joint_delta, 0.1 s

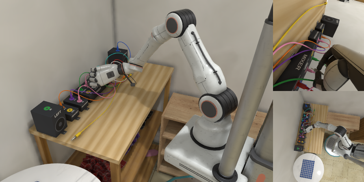R joints 14 36 107 -52 -63 -23, 799 8 940, 93 -1 -36, 0 100 -1, 0, tips 24 53 155, 26 78 157, 9 64 89, -14 62 79, -31 60 72. Torso joints 503. Base. Camera -112 773 1620, 50 -67 -55, -80 -60 1

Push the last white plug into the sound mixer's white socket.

R499513499510496487500t502510495i501491495m500500500r500500500l501500500 B500500500
